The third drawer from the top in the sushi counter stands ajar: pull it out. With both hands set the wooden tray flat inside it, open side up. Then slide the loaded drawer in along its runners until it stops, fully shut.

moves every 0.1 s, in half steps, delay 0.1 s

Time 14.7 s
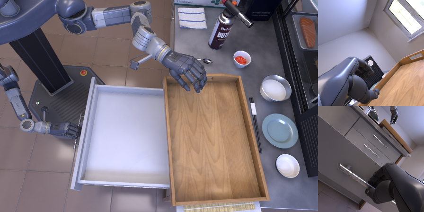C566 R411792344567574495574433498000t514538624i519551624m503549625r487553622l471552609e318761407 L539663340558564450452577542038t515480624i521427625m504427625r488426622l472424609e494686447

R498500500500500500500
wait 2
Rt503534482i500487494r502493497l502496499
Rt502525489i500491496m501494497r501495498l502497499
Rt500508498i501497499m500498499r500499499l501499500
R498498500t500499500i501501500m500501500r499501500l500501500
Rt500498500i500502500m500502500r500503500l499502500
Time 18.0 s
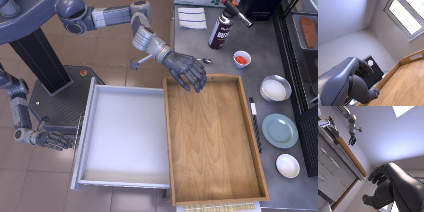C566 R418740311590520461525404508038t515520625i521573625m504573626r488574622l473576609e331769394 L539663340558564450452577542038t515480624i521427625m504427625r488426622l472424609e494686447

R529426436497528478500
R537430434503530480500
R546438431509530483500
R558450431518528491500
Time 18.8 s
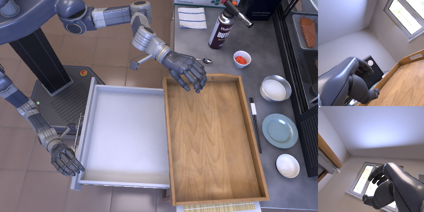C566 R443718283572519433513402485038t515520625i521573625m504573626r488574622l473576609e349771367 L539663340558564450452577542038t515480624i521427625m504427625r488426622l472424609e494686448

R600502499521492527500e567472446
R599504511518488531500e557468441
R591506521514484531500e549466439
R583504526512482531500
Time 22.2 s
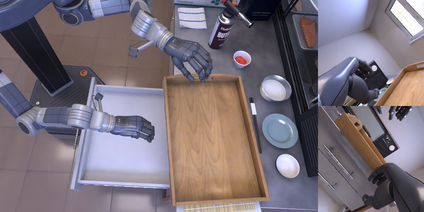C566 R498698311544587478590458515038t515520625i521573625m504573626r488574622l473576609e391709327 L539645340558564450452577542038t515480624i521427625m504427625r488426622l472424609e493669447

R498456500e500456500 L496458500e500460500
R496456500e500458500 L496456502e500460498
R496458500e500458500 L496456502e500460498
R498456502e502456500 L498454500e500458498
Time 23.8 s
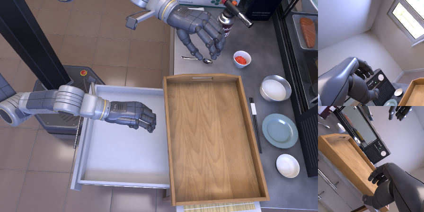C566 R498670311544587478590458515038t515520625i521573625m504573626r488574622l473576609e391681327 L539618340558564450451577542038t515480624i521427625m504427625r488426622l472424609e494641448

hold
L498496500
L506500498498498502500
L520506497494494508500
L540514494489490515500
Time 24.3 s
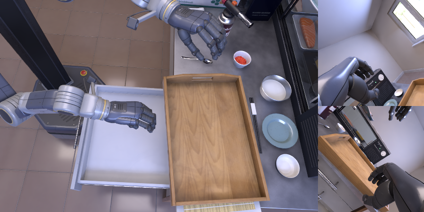C566 R498670311544587478590458515038t515520625i521573625m504573626r488574622l473576609e391681327 L541618340557565450450576541038t515480624i521427625m504427625r488426622l472424609e494641447

L556524491485486519500e502512466
L569538488483480525500e500514460
L578550490481476527500e499520450
L582566492482472529500e497522446
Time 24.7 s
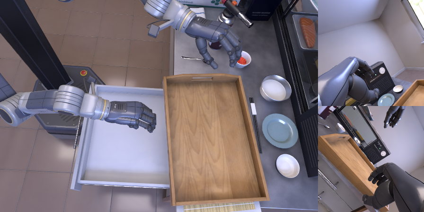C566 R498670311544587478590458515038t515520625i521573625m504573626r488574622l473576609e391681327 L554625338553568449433570525038t515480624i521427625m504427625r488426622l472424609e494643441

L582580496482470529500e495522444
L576588498482470529500e491524446
L568594502485468527500
L556596507487468523500
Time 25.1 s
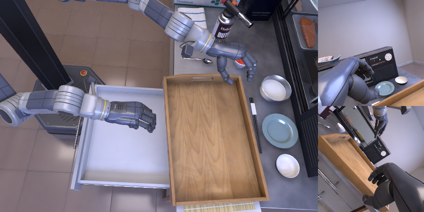C566 R498670311544587478590458515038t515520625i521573625m504573626r488574622l473576609e391681327 L572643337548573451416555500038t515480624i521427625m504427625r488426622l472424609e493648430

L543592510491472519500
L533580512493476516500
L523564513495480512500
L513548511498484506500
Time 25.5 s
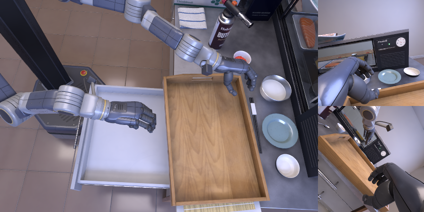C566 R498670311544587478590458515038t515520625i521573625m504573626r488574622l473576609e391681327 L582663339546576455411542479038t515480624i521427625m504427625r488426622l472424609e490654421

L504526508500492502500
L498508502500496502500
hold
hold
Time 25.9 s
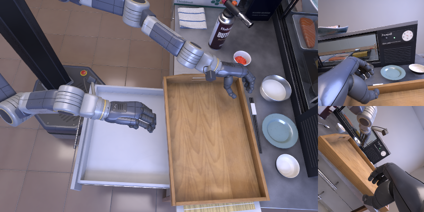C566 R498670311544587478590458515038t515520625i521573625m504573626r488574622l473576609e391681327 L584669340547577457412539474038t515480624i521427625m504427625r488426622l472424609e489656417

hold
hold
hold
L496496502
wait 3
R512500499
R530502496
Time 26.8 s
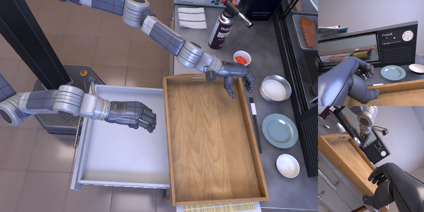C566 R498670311544587478590458515038t515520625i521573625m504573626r488574622l473576609e391681327 L584668340547577458412539474038t515480624i521427625m504427625r488426622l472424609e489655417

R550506495
R564508495
R568514494500500498500
R564522495
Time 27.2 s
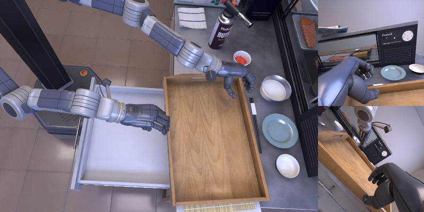C566 R511672309544587479590458515038t515520625i521573625m504573626r488574622l473576609e397674330 L584668340547577458412539474038t515480624i521427625m504427625r488426622l472424609e489655417

R548540495
R530554498
R512558499
R500550500
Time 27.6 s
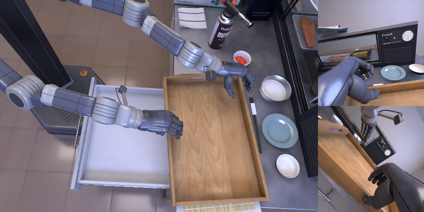C566 R521682308544587479589458515038t515520625i521573625m504573626r488574622l473576609e403667336 L584668340547577458412539474038t515480624i521427625m504427625r488426622l472424609e489655417

R496536500
R494522500
R490512503
R484502501500502502500
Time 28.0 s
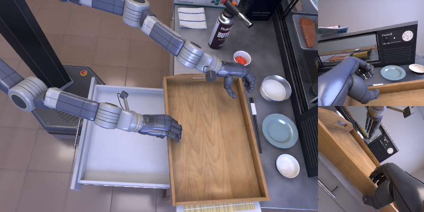C566 R521689308545587479589458515038t515520625i521573625m504573626r488574622l473576609e403671337 L584668340547577458412539474038t515480624i521427625m504427625r488426622l472424609e489655417

R478496499500502504500
R472498499500502506500
R466498500498502508500
R464498500498502508500
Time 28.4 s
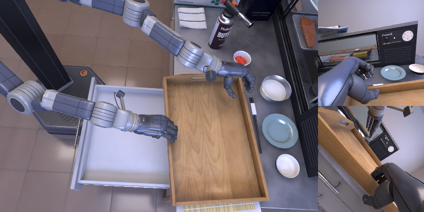C566 R516689308542588478591461514039t515520625i521574625m504574626r487575622l473576609e400675335 L584668340547577458412539474038t515480624i521427625m504427625r488426622l472424609e489655417

R466498498500502508500
R470498500500502506500
R476498501500502504500r500498499
R480498499500500504500i500498500m500498499r500497499
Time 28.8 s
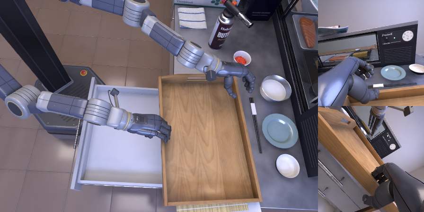C566 R510689308537590477593465513039t515520625i521575625m504574626r487575622l473576609e397678333 L584668340547577458412539474038t515480624i521427625m504427625r488426622l472424609e489655417

hold
Ri500497500
hold
hold
Rr500498500
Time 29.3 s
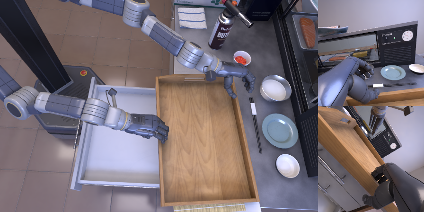C566 R509689308535591477593467513038t515520625i521573626m504573625r487574621l473576609e396679332 L584668340547577458412539474038t515480624i521427625m504427625r488426622l472424609e489655417

R500500498 L498504500
R506500494 L502516498500502500500
R511498483i501500500 L506532494
R514496471i500501500r500501500 L508546492
R512496465500502500500m500501501 L504552494500500498500
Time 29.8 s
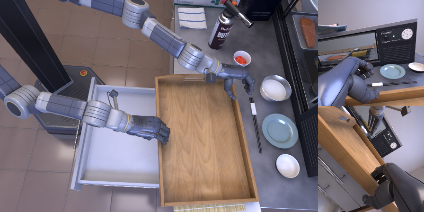C566 R510689306535591477594467513037t515520625i521572625m504573625r487572621l473576609e398676333 L585672339546577457412539474038t515480624i521427625m504427625r488426622l472424609e488656416

R504496466 L500548498
R499496472 L498540500
R497498476 L496530500
R497498484 L496524500
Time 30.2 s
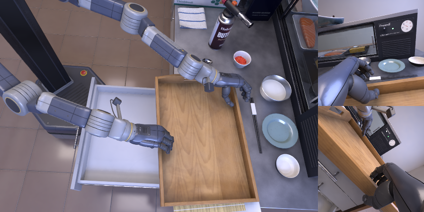C566 R512689298535591477594467512038t515520625i521573625m504574626r487573621l473576609e400669333 L586683338547577457412540474038t515480624i521427625m504427625r488426622l472424609e487661413

R497498490 L496516502
R496498494 L496508502
hold
hold
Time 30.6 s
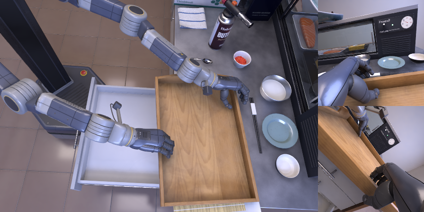C566 R513689296535591477594467512038t515520625i521573625m504574626r487573621l473576609e401666333 L586687338547577457412540474038t515480624i521427625m504427625r488426622l472424609e486662413

hold
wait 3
R494498502 Lt499501501
hold
hold
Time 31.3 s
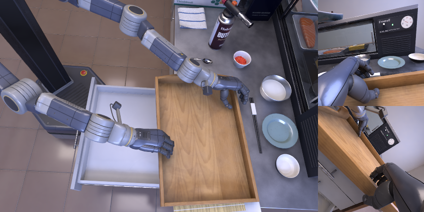C566 R513689296535591477594467512038t515520625i521573625m504574626r487573621l473576609e401666333 L586687338547577457412539474037t516479624i521427625m504427625r488426622l472424609e486662413

R496500502
Lt498502500
Rt500506500i500495500m500494500r500496500l500496500 Lt499494500i500505500m500505500r500505500l500505500
hold
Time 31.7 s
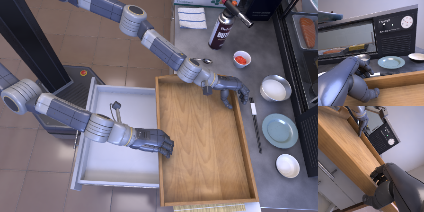C566 R512689296535591477594467512038t515520625i521573625m504574626r487573621l473576609e401667333 L586687338547577457412539474036t516479625i521427625m504427625r488426622l472424609e486662413

Rt500506500i500495500m500494500r500496500l500496500 Li500505500m500505500r500505500l500505500
Rt500505500i500495500m500494500r500496500l500496500 Lt500494500i500505500m500505500r500505500l500505500
Rt500505500i500495500m500494500r500496500l500495500 L494496502t500499500i500505500m500505500r500505500l500505500
Rt499505500i500495500m500494500r500496500l500495500 Li500505500m500505500r500505500l500505500
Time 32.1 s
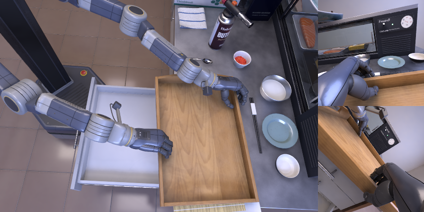C566 R512689296535591477594467512023t516528625i521566626m504565626r487568621l473571610e401667333 L586688338547577457412539474023t515472625i521434625m504434625r488433622l472431609e486662413

Rt499505500i500494500m500494500r500496500l500495500 Li500505500m500505500r500505500l500505500
Rt500505500i500495500m500494500r500496500l500494500 Li500505500m500505500r500505500l500499500
Rt500500499i500494499m500494499r500496500l500494500 Li500506500m500505500r500505500
Rt500500499i500494500m500494499r500496500l500494500 Li500506500m500505500r500505500
